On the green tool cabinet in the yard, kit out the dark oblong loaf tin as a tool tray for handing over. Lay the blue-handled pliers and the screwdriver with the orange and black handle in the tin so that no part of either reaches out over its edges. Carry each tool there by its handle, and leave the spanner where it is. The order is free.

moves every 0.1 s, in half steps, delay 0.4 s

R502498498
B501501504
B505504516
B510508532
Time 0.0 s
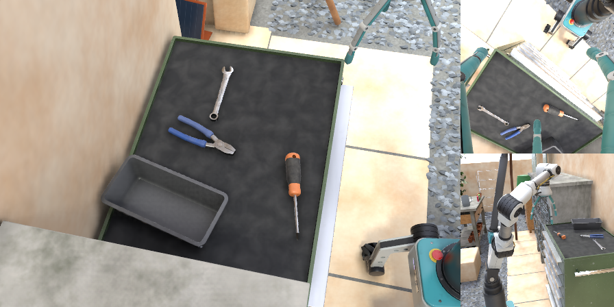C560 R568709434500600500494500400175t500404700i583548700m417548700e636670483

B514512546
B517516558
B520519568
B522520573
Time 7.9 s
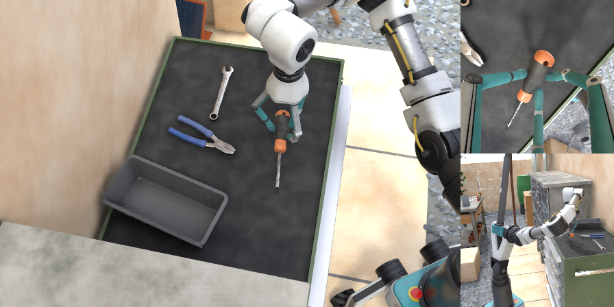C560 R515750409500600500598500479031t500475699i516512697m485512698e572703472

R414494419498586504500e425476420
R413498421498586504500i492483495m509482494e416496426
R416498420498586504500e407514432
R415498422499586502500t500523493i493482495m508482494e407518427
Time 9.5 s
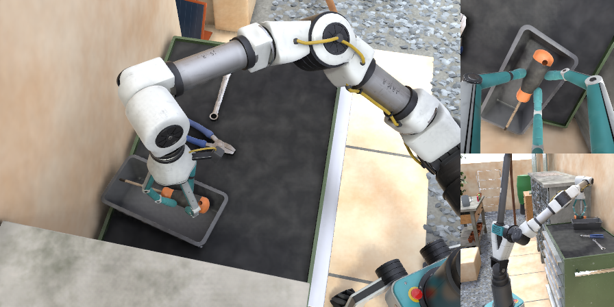C560 R461741361501600500456500410031t500473699i516510698m484510698e531688415

R504514500
R507534499
R506564500501500503500
R504586500
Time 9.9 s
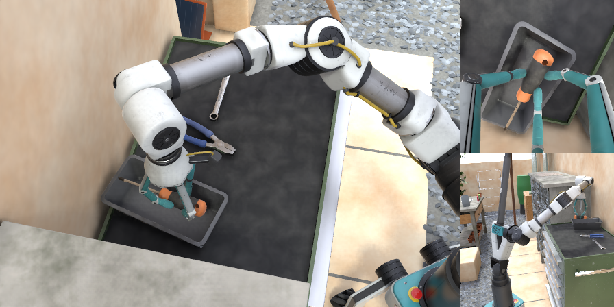C560 R460741361500600500453500412031t500473699i516510698m484510698e530689414

R504588500
R504576500
R503552499
R503532499e486522507
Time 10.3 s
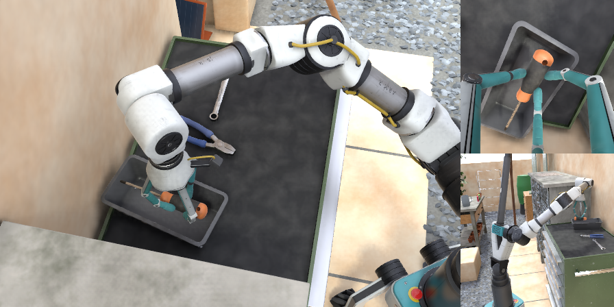C560 R461746361500600500453500412031t500473699i516510698m484510698e530690416

R503516497
hold
hold
R503502499
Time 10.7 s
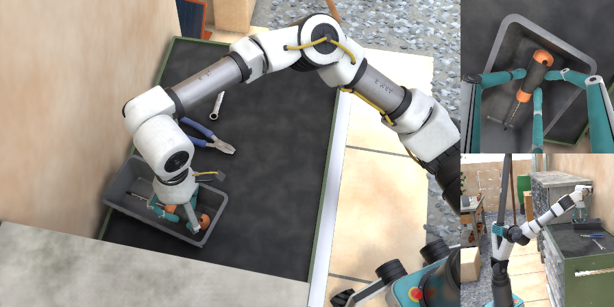C560 R461760361499600500453500412031t500473699i516510698m484510698e529693420

hold
hold
R503498499
hold
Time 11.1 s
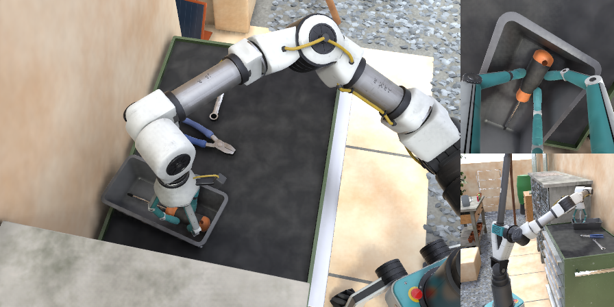C560 R461762361499600500453500412031t500472699i516510698m484510698e528695421

hold
Ri495483496m506483495
R503496499
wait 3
R503498499t500518495i495491497m506491497
Rt500505499i499497499m501497499
Rt500499500i501500500m499500500
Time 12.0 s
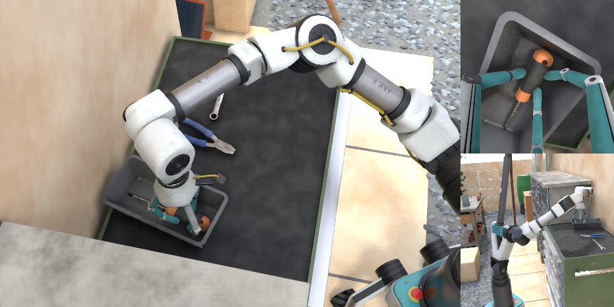C560 R461762361499600500453500412031t500472699i516510698m484510698e528695421

Rt500498500i501500500m499500500
Rt500498500i502500500m498500500
Rt500498500i503501500m498501500
Rt500495500i509504501m492504501
Rt500496500i511505501m491505501
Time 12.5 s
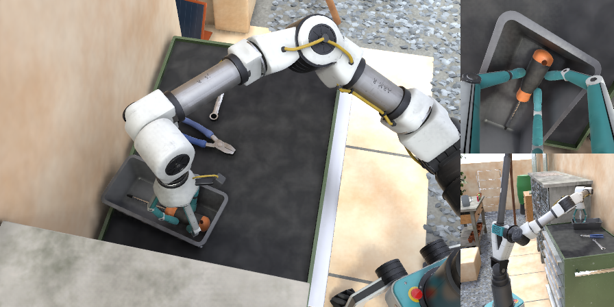C560 R461762361499600500453500412034t500470699i517511698m483511698e528695421

Rt500499500i507503501
Rt500502500i503501501m496502501
R504494500
R504480500
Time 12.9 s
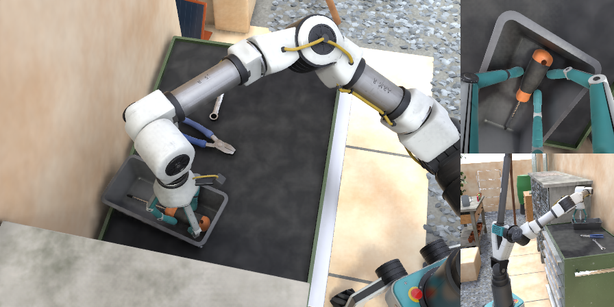C560 R461762361499600500453500412049t500465699i525515699m476515699e528695421

R504460500
R504428500
R505404504
R504398528
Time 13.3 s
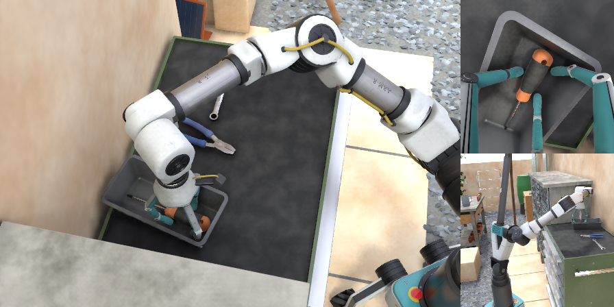C560 R461761361499600500453500412053t500467699i528516699m472517700e528694421

R502410559500502500500e511490509
R500438591500504500500e511504537
R497462613
R497482624500504500500
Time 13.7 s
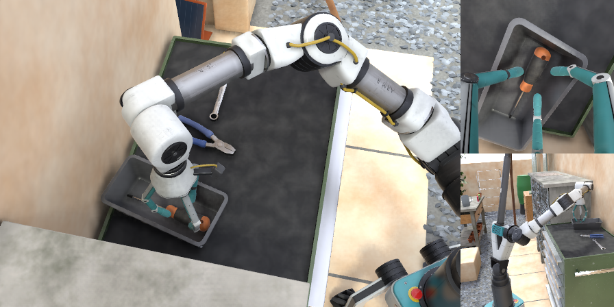C560 R461750361499600500453500412053t500467699i528516699m472517700e530691419

R500492627500504500500
R500498626501506498500
R499504625503506499500
R497512624503506499500e513530557
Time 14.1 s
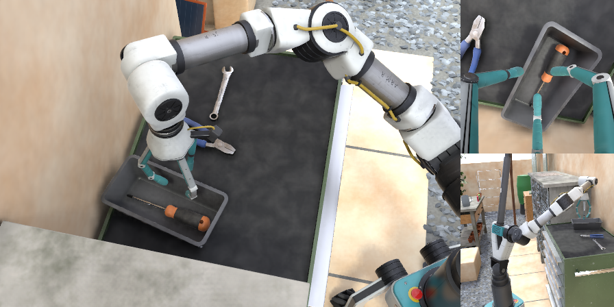C560 R460740376499600500452499412053t500467699i528516699m472517700e533690424

R499524618502504501500e512534559
R499542608e511540558
R501558587502504501500e510542554
R501560555e503540540
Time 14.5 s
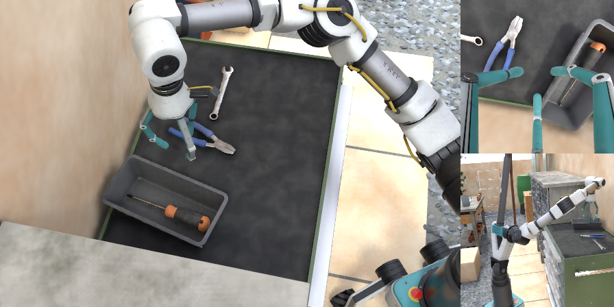C560 R459740398500600500449499414053t500467699i528516699m472517700e537692435

R502550527
R503530508
R504514500500500500500
hold
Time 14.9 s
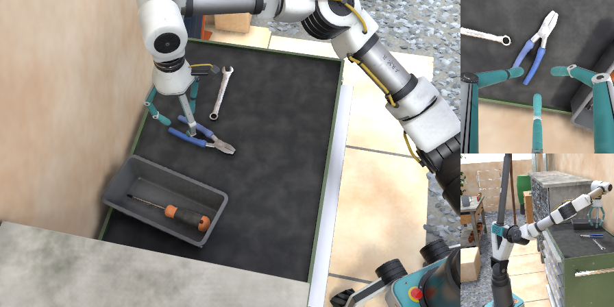C560 R459748415500600500447500415053t500467699i528516699m472517700e540698446

hold
hold
R507514499t500497500i503502500m497502500
R512532498500498500500t500491500i508505500m492504500
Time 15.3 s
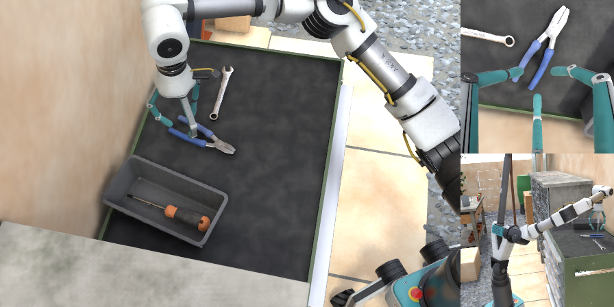C560 R458754417500600500447500415053t500467699i528516699m472517700e541701449

R513552499t500486500i512507500m488507500
R512558498t500484500i514508500m486508500
R507550499t500488500i511506500m489506500
R505536498
hold
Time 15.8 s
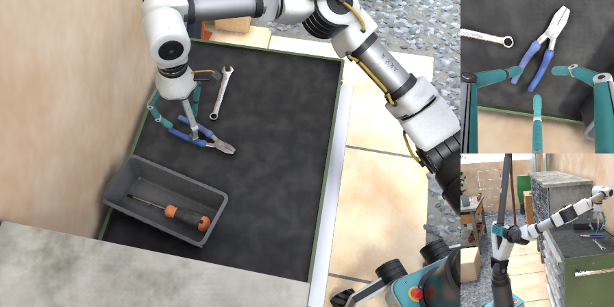C560 R459756417500600500447500415061t500463699i532518699m468519700e541702451

hold
hold
R503500499
Ri501501500
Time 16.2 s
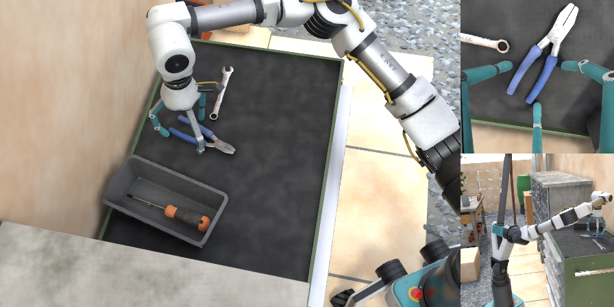C560 R460765417500600500448500415094t500446699i546527700m454527700e542706454

Rt500506500i495497500m505498500
Rt500511500i490494500m510495500
Rt500512500i489494500m510494500
Rt500512500i490494500m510494500
Rt500499500i490494500m510494500
Rt500498500i490494500m499500500
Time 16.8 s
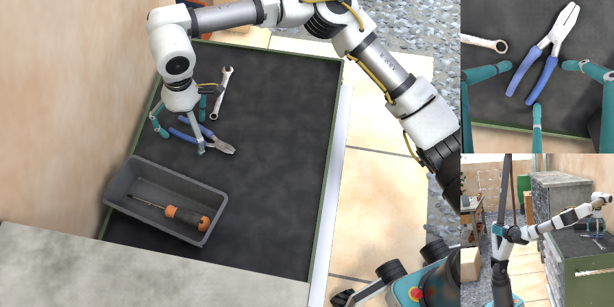C560 R460766417500600500448499415094t500447699i546526699m454526700e542706454

Rt500509499i494496499m509494499
Rt500527494i480488494m526485493
Rt500540489i464478486m542475485
Rt500541488i461474484m540471484
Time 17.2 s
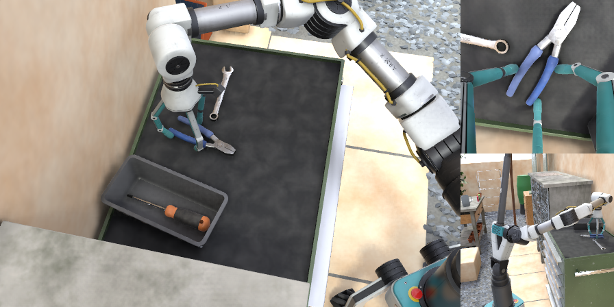C560 R460766417499600500448500415070t500457700i533519699m463522700e542706454

R503486497i467472485m530470487
R503468497t500537490i469471485m524469488
R503442493500486500500i470471485m524468488
R504416480500466500500i471470486
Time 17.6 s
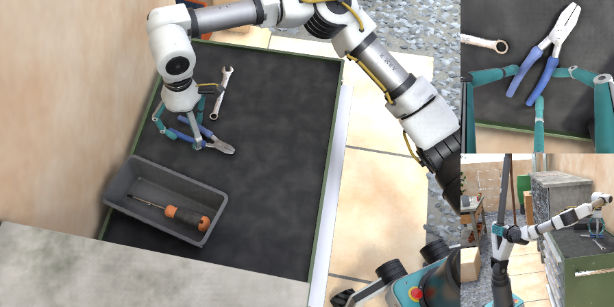C560 R460766417500600500448500415057t500460698i525519698m475521697e542706454

R504408469500444500500i473470486m524469488e484472461
R504422458500428500500i475470486e480476459
R504442454500420500500e478486463
R502458453500416500500i476470487m523470489e478490465
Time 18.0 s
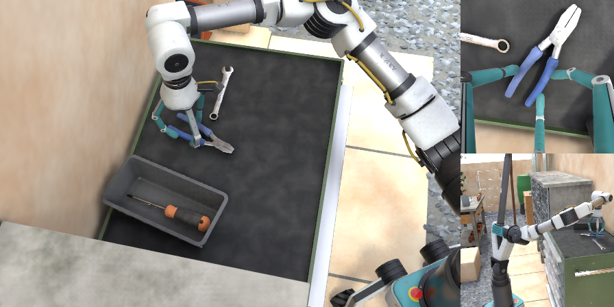C560 R460763417500600500449500414053t500459698i522518698m477519697e542705453

R502468453502414501500
R502474453502414501500t500540489i477470487m521469489
R504478454500414500500
R504482454500416500500i479469487m520469489
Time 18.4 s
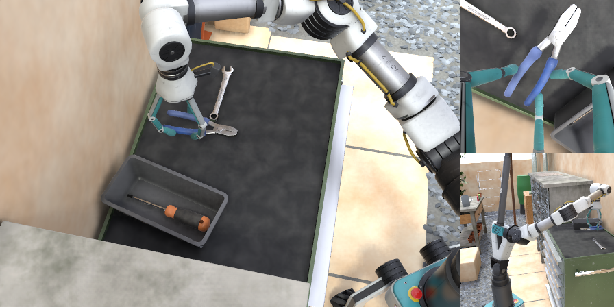C560 R460749410500600500489499401054t500458698i522517698m476518697e539699446

R502484453500416500500
R502486453500416500500i480469488m519469490
R504488454500414500500e476506473
R504490454500414500500i481469488m518470490
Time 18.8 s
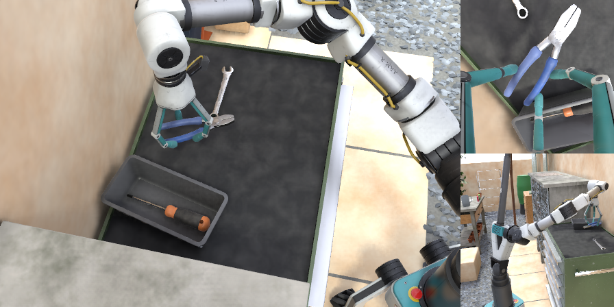C560 R460745403500600500538500408054t500458698i522516698m476517697e537697441

R503492456500414500500i482469488m518469490
R502492453500416500500
R502492453500416500500i483468489m516469491
R502494453499416502500
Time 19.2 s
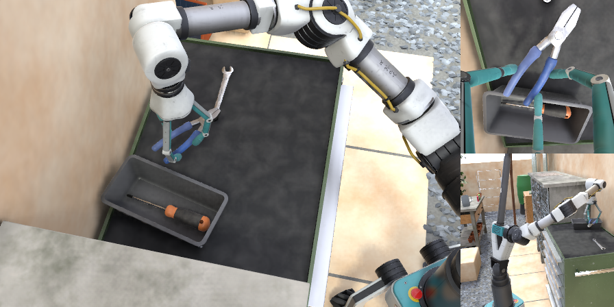C560 R460744395500600500578500437054t500457698i523515697m475516697e535697437

R504496454499414502500e479510476
R504496454499414502500
R503496456502414501500
R501496455502416501500
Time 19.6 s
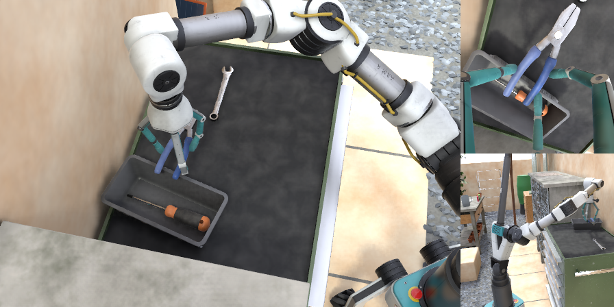C560 R459743388501600500598499481054t500456698i523514697m475516697e532696433

R504494454500416500500
R504496454500416500500
R503496456499416502500e479510472
R503496456499420502500
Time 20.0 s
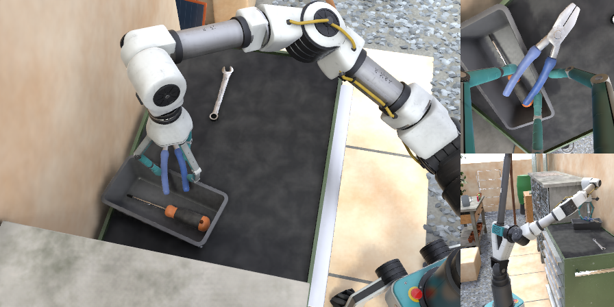C560 R459743381500600500597500525054t500456698i523514697m475515698e530697430

R503496462499432502500
R503496471500448500500
R503496482500466500500
R504496491
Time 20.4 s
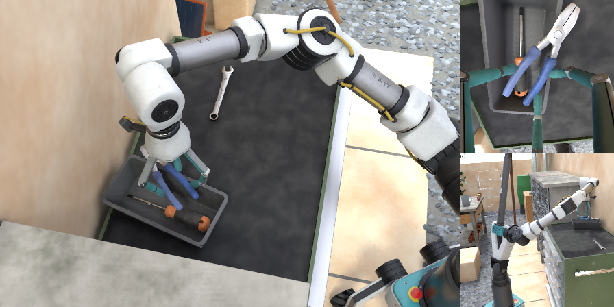C560 R459743374500600500574500568054t500456698i523514697m475515698e528697425

hold
R503496499499498502500
hold
hold
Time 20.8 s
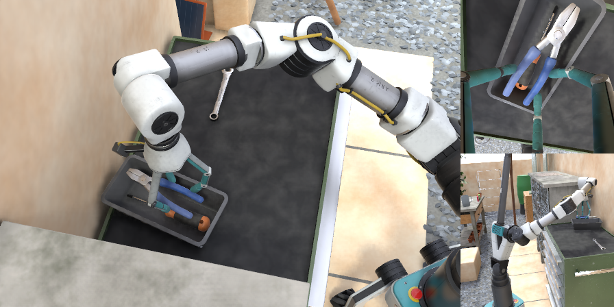C560 R459743368500600500546500589054t500456698i523514697m475515698e526697421

R506508500
R506526500
R506552500
R504570500
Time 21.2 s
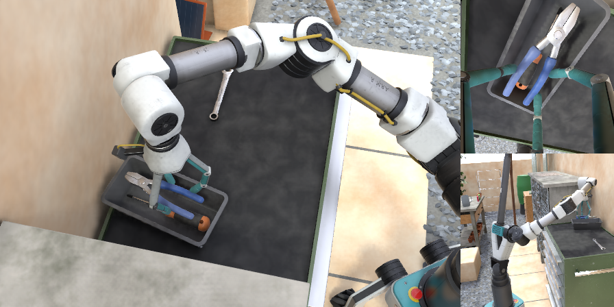C560 R459743368500600500544500590054t500456698i523514697m475515698e526697421

R504570500e486536523
R504558500500498500500
R503538497
R505524498
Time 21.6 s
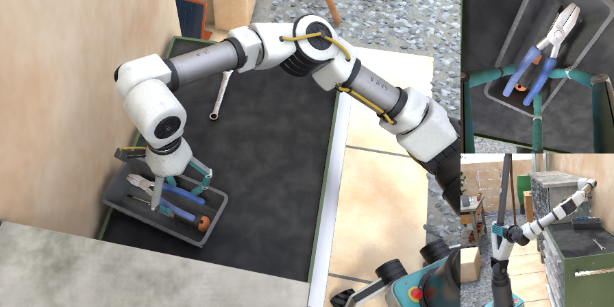C560 R459749368500600500544500590054t500456698i523514697m475515698e526700425

hold
hold
R503498499
hold
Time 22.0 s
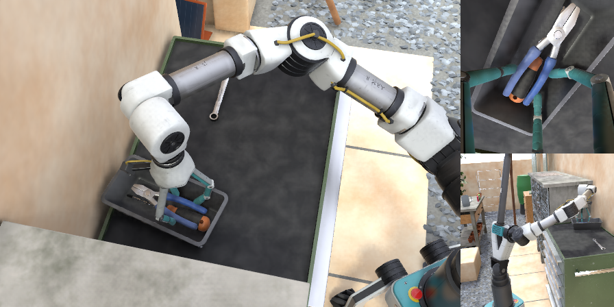C560 R459758368500600500543500590054t500456698i523514697m475515698e525703427

hold
R503498499t500522496i489488496m510488496
Rt500499500i500500501m500500501
Ri501500500m499500500
Rt500499500i501500499m498500500
Rt500499500i502500499
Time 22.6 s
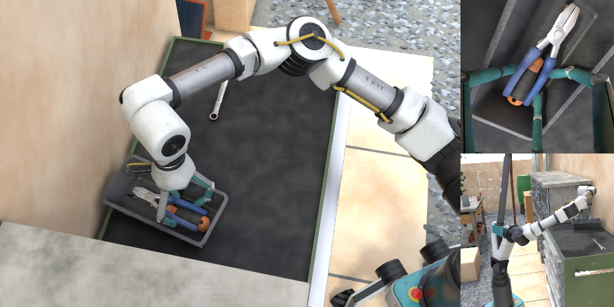C560 R459760368500600500543500590054t500456698i523514697m475515698e525704428

Rt500498500i503501500m497500500
Rt500495501i510505501m489504501
Rt500497501i513506502m488505501
Rt500500501i510505501
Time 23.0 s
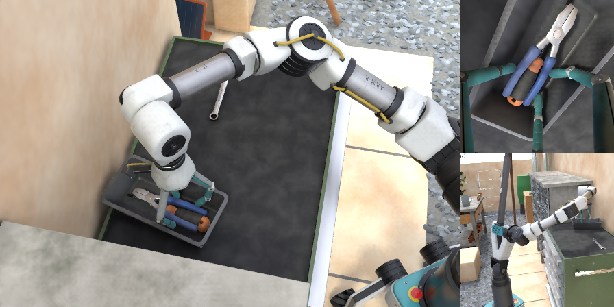C560 R459760368500600500543500590059t500453698i524516698m474517698e525704428

Ri505502501
R503488499t500502500
R504470500t500502500i498499500m502499500
R504442500t500508499i490494498m510495499
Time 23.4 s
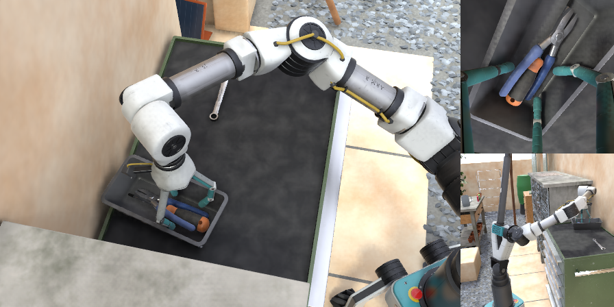C560 R459760368500600500543500590075t500450699i534520699m464521699e525704428

R505410498t500514498i481489496m519490497
R507386499t500501501i505503501m496503501
R513374499t500495501e507462455
R523372501e510462459
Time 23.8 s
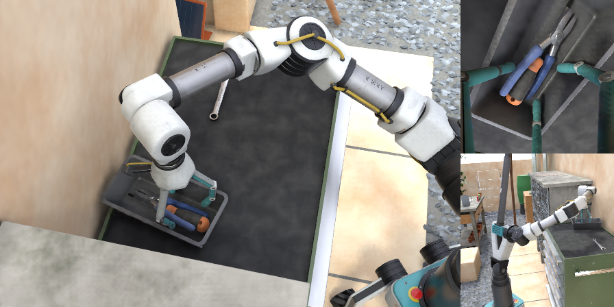C560 R459759368500600500543500590079t500451699i538522700m461522699e525703427

R532376502e513462462
R533392503e514464467
R532414502
R522444500
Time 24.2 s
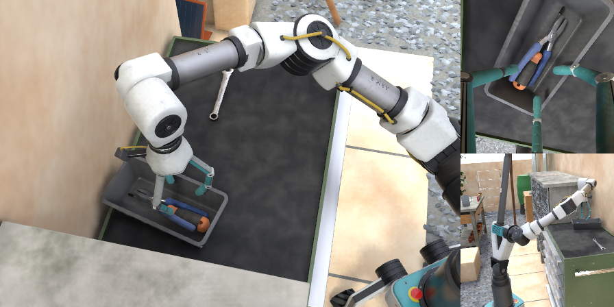C560 R460742368500600500543500590072t500456700i536521700m464521699e527697422

hold
R506488500
hold
hold
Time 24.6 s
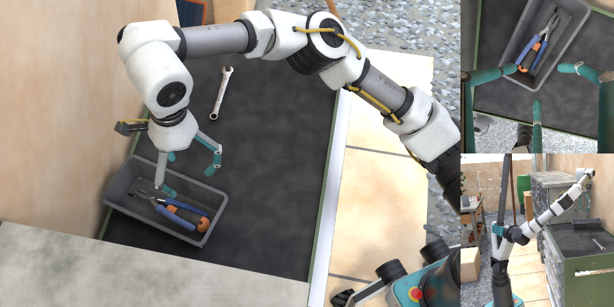C560 R464724369500600499543501590078t500455699i539523700m461523700e530690417

hold
hold
hold
hold
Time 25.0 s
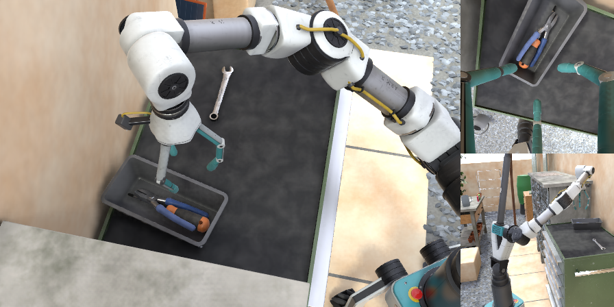C560 R466721369500600500543500590078t500455699i539523700m461523700e531689416

hold
hold
hold
hold
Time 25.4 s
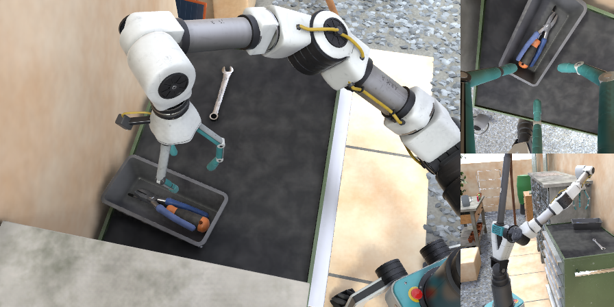C560 R466721369500600500543500590078t500455699i539523700m461523700e531689416

hold
hold
hold
hold
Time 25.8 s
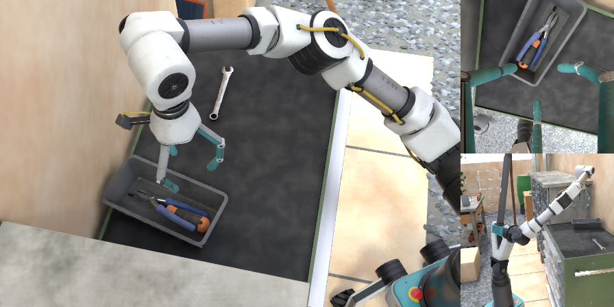C560 R466721369500600500543500590078t500455699i539523700m461523700e531689416

done
